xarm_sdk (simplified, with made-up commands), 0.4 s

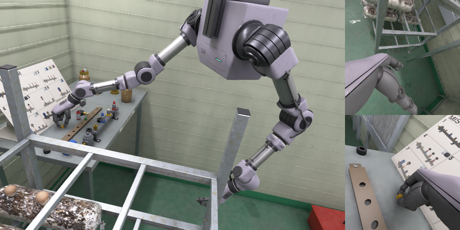R 673 -314 898, 5 2 -100, 99 9 5, 0, tips 15 36 125, 21 57 126, 5 43 73, -11 40 65, -27 38 58. L 49 136 758, 29 -85 -44, -56 -52 64, 96, tips 15 12 123, 26 -105 124, 5 -106 125, -16 -106 122, -40 -102 103. Base. Camera 547 742 1546, -36 -80 -48, -93 34 13
right.set_servo_cartesian([672.7, -314.5, 897.5, 177.0, -0.8, 95.1])
right.set_gripper_position(0)
right.move_thumb(14.6, 35.7, 124.6)
right.move_index(21.3, 57.3, 125.9)
right.move_middle(5.0, 43.4, 72.9)
right.move_ring(-11.3, 40.1, 64.9)
right.move_little(-27.0, 37.5, 58.3)
left.set_servo_cartesian([49.4, 135.8, 758.4, 124.6, -38.8, -4.7])
left.set_gripper_position(850)
left.move_thumb(15.0, 12.0, 123.1)
left.move_index(25.9, -105.5, 124.4)
left.move_middle(5.0, -106.2, 125.3)
left.move_ring(-16.1, -106.3, 121.7)
left.move_little(-39.7, -102.0, 103.2)
base.move(0.0, 0.0, 0.0)

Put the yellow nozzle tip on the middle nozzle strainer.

right.set_servo_cartesian([668.3, -315.5, 914.9, 176.9, -0.8, 95.1])
right.move_thumb(16.3, 46.0, 121.7)
right.move_index(20.3, 47.6, 122.5)
right.move_middle(5.0, 43.4, 68.9)
right.move_ring(-11.4, 40.2, 60.7)
right.move_little(-27.1, 37.5, 54.8)
left.move_index(25.9, -105.4, 124.4)
base.move(0.2, 0.0, 0.0)
